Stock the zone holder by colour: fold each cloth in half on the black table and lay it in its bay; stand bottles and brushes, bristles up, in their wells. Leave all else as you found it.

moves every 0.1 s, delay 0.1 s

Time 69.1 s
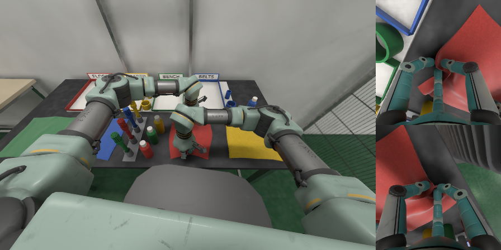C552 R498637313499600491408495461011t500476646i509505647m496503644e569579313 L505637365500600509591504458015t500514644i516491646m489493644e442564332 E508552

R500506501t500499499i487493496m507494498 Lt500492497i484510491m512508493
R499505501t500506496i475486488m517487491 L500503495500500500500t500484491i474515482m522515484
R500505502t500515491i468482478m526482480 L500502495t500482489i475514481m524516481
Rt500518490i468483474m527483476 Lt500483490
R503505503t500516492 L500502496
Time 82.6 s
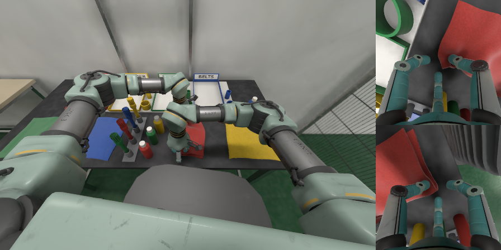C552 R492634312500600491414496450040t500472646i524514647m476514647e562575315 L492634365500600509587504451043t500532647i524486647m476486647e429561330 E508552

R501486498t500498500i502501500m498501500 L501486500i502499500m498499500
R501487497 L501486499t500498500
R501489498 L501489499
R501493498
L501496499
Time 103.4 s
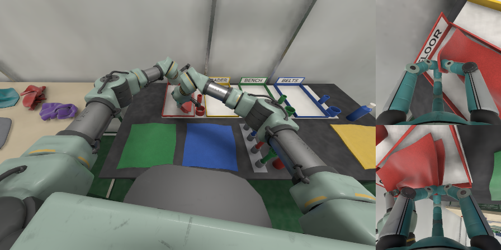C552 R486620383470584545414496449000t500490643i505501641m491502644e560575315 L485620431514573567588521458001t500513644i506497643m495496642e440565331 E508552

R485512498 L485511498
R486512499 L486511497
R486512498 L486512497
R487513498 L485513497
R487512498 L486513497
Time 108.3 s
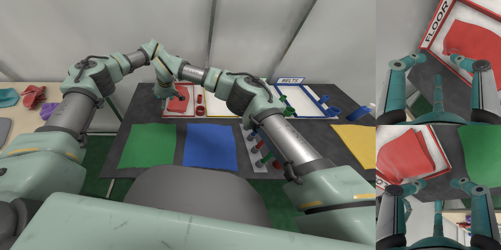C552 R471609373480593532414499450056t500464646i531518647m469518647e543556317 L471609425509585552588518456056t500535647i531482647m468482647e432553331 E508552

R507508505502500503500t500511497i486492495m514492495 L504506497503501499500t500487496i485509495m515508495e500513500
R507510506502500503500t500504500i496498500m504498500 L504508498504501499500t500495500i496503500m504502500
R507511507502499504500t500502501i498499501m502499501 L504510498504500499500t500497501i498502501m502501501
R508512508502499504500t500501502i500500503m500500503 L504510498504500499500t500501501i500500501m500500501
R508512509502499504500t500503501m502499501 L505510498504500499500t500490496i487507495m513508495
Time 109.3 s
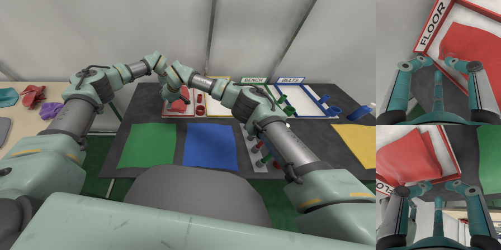C552 R476618380471589536414494449029t500477647i519511647m481511647e549567316 L474617424511579560588520457028t500522646i518489646m481489646e428560330 E508552

R507514507502500504500t500505500i495497500m504497500 L504513498504500499500t500496500i496502500m504503500
R507514506502499504500t500505500i495497500m504497500 L504513498504501499500t500495500i496502500m504502500
R506513505502499504500t500505500i495497500m505497500 L504512498504501499500i496502500m504502500
R506513504502500504500t500505500i495497500m505498500 L503512498504500499500t500496500i496503500m504502500
R504511503503500504500t500505500i495497500m505498500 L502512497503500499500t500495500i496503500m504503500
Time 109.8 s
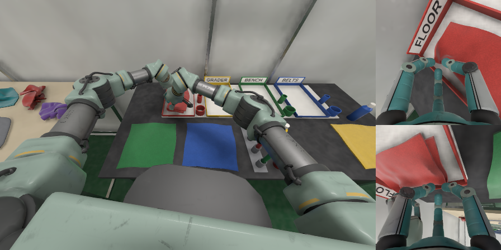C552 R478624384466586538415490448014t500485647i513507647m487508647e552573315 L475622425513576564588521458015t500515646i513492646m487492647e428565329 E508552

R503511502t500505500i495497500m505497500 L502512498503500499500i496503500m504503500
R502510501502500502500t500505500i495497500m505497500 L501511498503500499500t500495500i496502500m504503500
R501510500t500505500i495497500m505497500 L501512498t500495500i496502500m505502500
R501510500t500505500i496497499m505497499 L500512499t500495500i496502500m505502500
R500509500t500507497i490494494m509495495 L500512499t500495500i496503500m505503500
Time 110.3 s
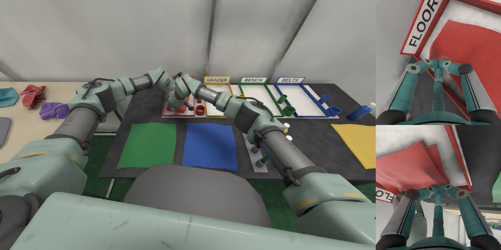C552 R478629385464584540416489448000t500492647i507504648m493504648e553577314 L476628425514573567589521459002t500508647i508496647m492495647e428569328 E508552

R501509499t500505498i493496496m507496497 L501510499t500494497i491505495m509505495
R501508499i493496496 L501507499t500485492i481511487m519511487
R501506499m506496497 Lt500477485i471517476m529517476
R501504499t500513492i482490488m517490488 Lt500474482i469518472m531518472
Rt500522486i472484478m527484478 L501499499
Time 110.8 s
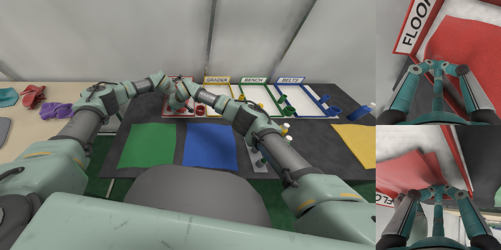C552 R478633386464584541416489448000t500493647i506504647m494504648e552579314 L476632425514573567588521459000t500506646i505497647m495497647e429571328 E508552

Rt500526482i468482471m532482471 L501499500501500500500t500475483
Rt500525483m531482472 L501500502502500501500
L501500504
L501500506502499501500
L501499508502499501500
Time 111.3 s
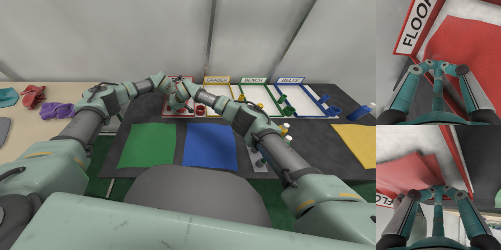C552 R478633386464584541416489448000t500494646i504503647m494503647e552579314 L476632426513572568588523459000t500505646i505497647m495496647e431572329 E508552

L501499510503499501500
L501499511
L501499512503500500500
L501499512
L501499512503500501500
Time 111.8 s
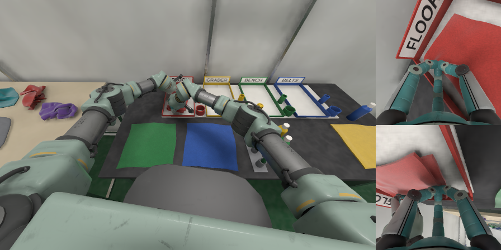C552 R478633386464584541416489448000t500494646i504503647m494503647e552579314 L476632431512570570589524460000t500505646i505497647m495496647e437573329 E508552

L501499512
L501499511503499501500
L501499509
L501499507503499501500
L500499506
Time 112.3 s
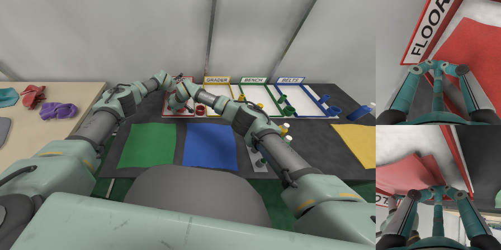C552 R478633386464584541416489448000t500494646i504503647m494503647e551579314 L476632437511568573589526462000t500505646i505497647m495496647e446574330 E508552

L501499503503500501500
L500498501
hold
hold
hold
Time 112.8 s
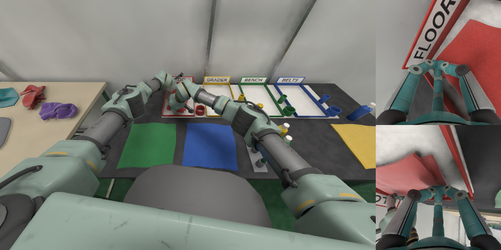C552 R478633386464584541416489448000t500494646i504503647m494503647e551579313 L476633440511566574588528462000t500505646i505497647m495496647e451575329 E508552

hold
hold
R500496497 L500495494
R500493496t500524483i470482472 L500492493499500500500t500476483i470518473m530518473
R499488493t500518488i477486481m524487481 L499486491498500499500t500482488i476514481m523514481
R499482491t500506496i491494493m510495493 L499481489497500499500t500495496i491506493m509506493
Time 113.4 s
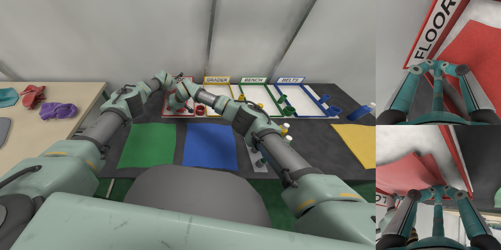C552 R478632385464584540415489448000t500494646i505503647m494503647e552578314 L476632439511567574588528462000t500505646i505497647m495496647e448574330 E508552

R498477489t500495500i504502499m497502499 L499476486496500499500t500505500i503498499m496499499
R498473488i504502500m497502500 L499472484496501499500i503498500m496498500
R498471487t500495500i505503500m495503500 L498471483496501499500t500505500i505497500m495497500
R498470487t500496500i504502500 L498470483497501499500t500505501m496497501
R497471487t500496500i504502500m497502500 L498472484497501499500i504498500m497498500
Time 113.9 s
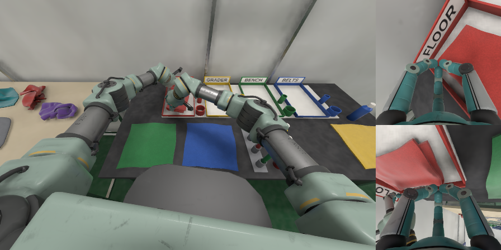C552 R477622381464584541415489448008t500488646i510506646m490506647e556573315 L475622434512570570589524460008t500512646i510494646m490494646e436567330 E508552

R497472488t500497500i503502500m497502500 L499473485497501499500t500503500i503498500m497498500
R498476489 L499476487496501499500
R499480491 L500480488
R500487493 L501486491
hold
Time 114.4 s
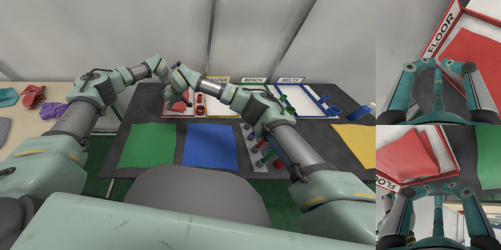C552 R476614377464584541415489448014t500485646i513508646m487508647e557568316 L475614430514573567588522459014t500515646i513492646m487492646e429561330 E508552

L500496497499500500500
hold
R501498499
hold
hold
hold
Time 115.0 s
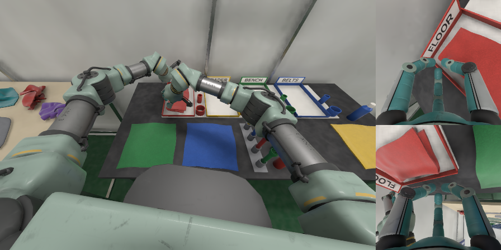C552 R476613377464584541416489448014t500485646i513508646m487508647e558568316 L474613430514573567588521458015t500515646i513492646m487492646e429560330 E508552

hold
L501497499
hold
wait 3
B499503500
B495513500
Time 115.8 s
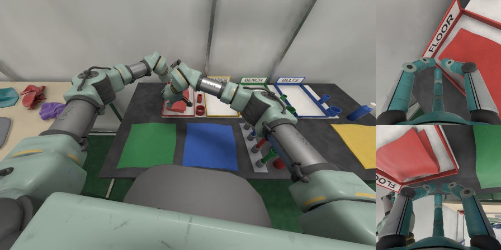C552 R476613377464584541416489448014t500485646i513508646m487508647e557568316 L474613430514573567588521458015t500515646i513492646m487492646e429560330 E508552

B489526499
B483539499
L492498496 B479549499
B477556499
L499499497 B476557498
